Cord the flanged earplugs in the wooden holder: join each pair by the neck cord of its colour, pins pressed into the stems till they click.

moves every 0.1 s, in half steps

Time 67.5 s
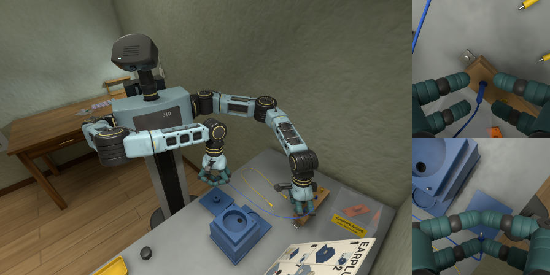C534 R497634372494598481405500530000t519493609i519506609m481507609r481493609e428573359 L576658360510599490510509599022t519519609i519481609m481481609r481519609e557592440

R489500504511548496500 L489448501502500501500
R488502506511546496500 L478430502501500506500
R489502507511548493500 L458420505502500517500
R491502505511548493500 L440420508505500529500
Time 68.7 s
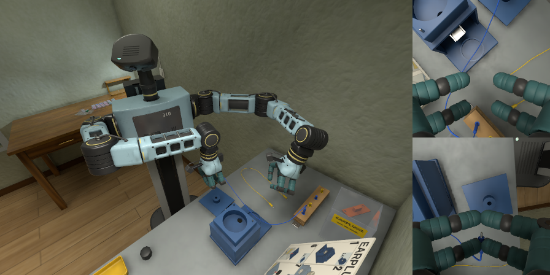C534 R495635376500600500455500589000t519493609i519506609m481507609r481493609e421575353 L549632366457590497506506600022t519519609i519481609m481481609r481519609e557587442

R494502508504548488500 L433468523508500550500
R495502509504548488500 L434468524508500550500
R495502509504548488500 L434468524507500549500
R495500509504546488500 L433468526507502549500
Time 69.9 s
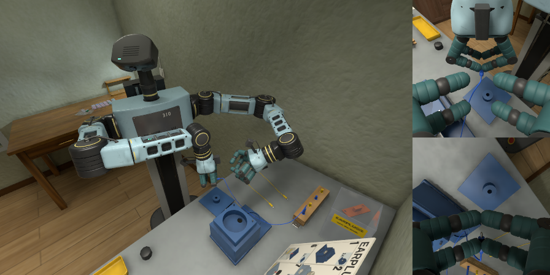C534 R495635378514599500505500600000t519493609i519506609m481507609r481493609e416574350 L512621377412548504505500600022t519519609i519481609m481481609r481519609e559594451

L462512505
hold
hold
hold
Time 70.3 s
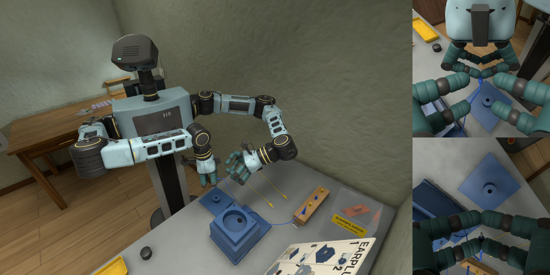C534 R495635378514599500505499600000t519493609i519506609m481507609r481493609e416574350 L509622377412547504505500600022t519519609i519481609m481481609r481519609e559595451

hold
L482506501
L469514500
L455522502
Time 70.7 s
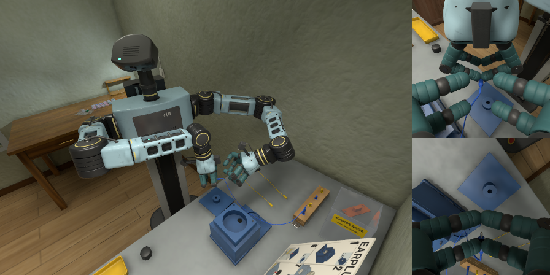C534 R495635378514599500505499600000t519493609i519506609m481507609r481493609e416574350 L506624377412547505505500600022t519519609i519481609m481481609r481519609e559595451

L449526503
L451524504
L459520503
L472512503
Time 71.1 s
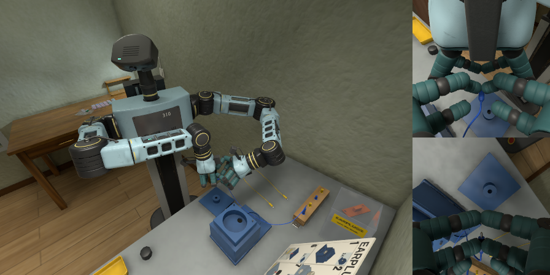C534 R495635378514599500505499600000t519493609i519506609m481507609r481493609e416574350 L499627377412547505505500600022t519519609i519481609m481481609r481519609e558597451

hold
hold
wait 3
L499498502
L500498500t500495500i500505500m500505500r500495500
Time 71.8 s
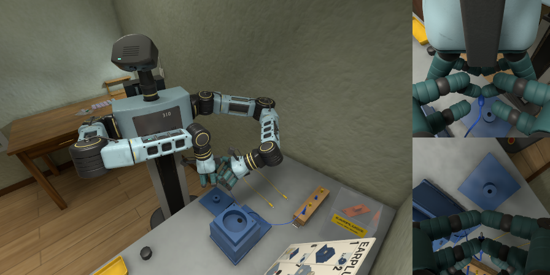C534 R495635378514599500505499600000t519493609i519506609m481507609r481493609e416574350 L498628377412547504505500600022t519519609i519481609m481481609r481519609e558597451

hold
Lt500495500i500505500m500505500r500495500
Lt500495500i500505500m500505500r500495500
Lt500495500i500505500m500505500r500495500
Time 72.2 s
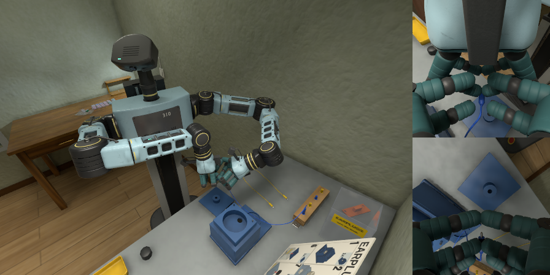C534 R495635378514599500505499600000t519493609i519506609m481507609r481493609e416574350 L499628377412547504505500600009t519513609i519487609m481487609r481513609e558597451

Lt500495500i500505500m500505500r500495500
Lt500495500i500505500m500505500r500495500
Lt500495500i500505500m500505500r500495500
Lt500495500i500505500m500505500r500495500
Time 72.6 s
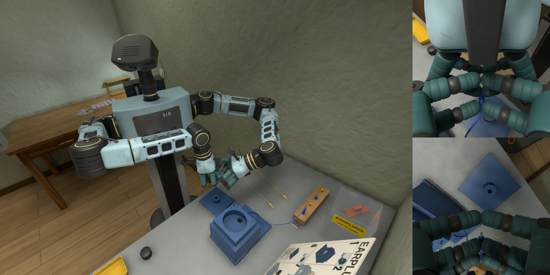C534 R495635378514599500505499600000t519493609i519506609m481507609r481493609e416574350 L498628377412547504505500600000t519507609i519492609m481492609r481508609e558597451

Lt500499499i500502499m500502499r500499499
Lt500497498i500504497m500504497r500496497
Lt500497497i500505496m500505496r500495496
Lt500496498i500506497
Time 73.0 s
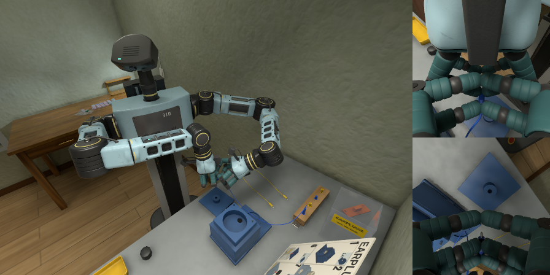C534 R495635378514599500505499600000t519493609i519506609m481507608r481493609e416574350 L498628377412547504505500600000t519506609i519494609m481494609r481507609e558597451

Lt500497498i500505497r500495497
hold
Ri500499499 Lr500496498
Rt500499500i500501500m500501500r500499500
Rt500494500i500506500m500505500r500495500
Rt500491500i500509500m500508500r500492500
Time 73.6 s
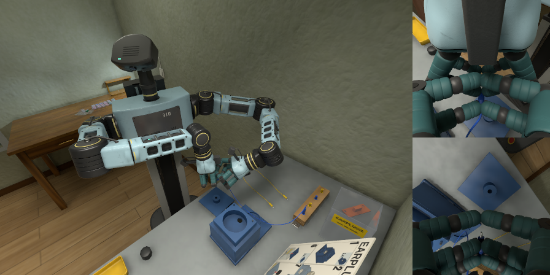C534 R495635378514599500505499600000t519492609i519508609m481508608r481492609e416574350 L499628377412547504505500600000t519505609i519494609m481494609r481506609e558597451

hold
Rm500505500
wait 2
Rr500499500
R496492502
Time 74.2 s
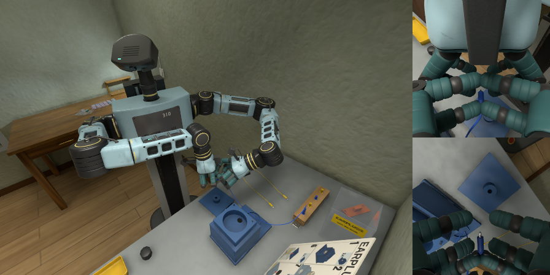C534 R495635378514599500505499600015t519484609i519516609m481516609r481485609e416574350 L498628377412547504505500600000t519505609i519494609m481494609r481506609e558597451

R494482501 L499498502
R493468502 L510492500
R492458501 L526484500
R492454501 L547476499
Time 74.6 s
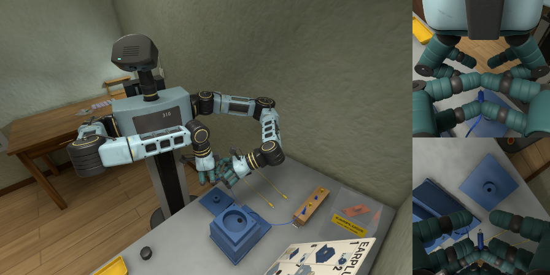C534 R494631378514599500505500600015t519484609i519516609m481516609r481484609e415573350 L500627377412547504505500600000t519505609i519494609m481494609r481506609e558597451

R492456501 L568472498e502486501
R493466502 L595476497498504490500e501480496
R494482501 L613484496495506481500e500478487
L619494499491510470500
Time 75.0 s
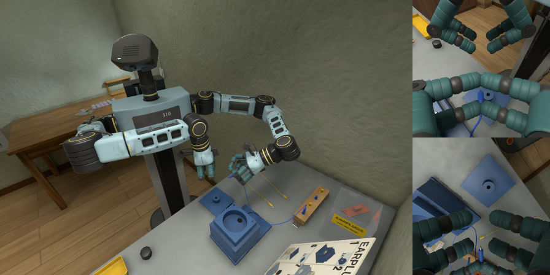C534 R493626378514599500505500600015t519484609i519516609m481516609r481484609e414570350 L514624377414550505506501600000t519505609i519494609m481494609r481506609e559594451

L618502500490514461500
L611506502490516456500
L604508502488516452500
L598510502488516452500
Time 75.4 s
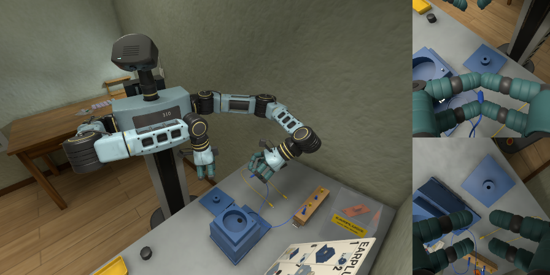C534 R493625378514599500505500600015t519484609i519516609m481516609r481484609e414570350 L533625377427568507514505599000t519505609i519494609m481494609r481506609e559591448

L594510501488518452500
L593512503488518452500
L591512502486518450500
Re500502500 L591512502486516450500e500478497
